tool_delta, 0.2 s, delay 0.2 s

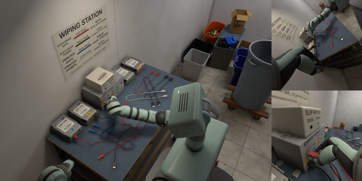R -186 1046 923, -60 71 36, 49 -3 87, 3, tips 12 29 104, 13 51 105, 5 38 53. L -281 900 391, -17 99 2, -14 0 -99, 7, tips 13 -25 105, 13 -54 105, 5 -37 62. Base. Camera 1132, 0 71 70, 100 0 0

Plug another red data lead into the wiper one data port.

R501501502491500509497t504519493i503481492m500500500 L500500500500500500501t500500500i500500500m500500500 B500500500
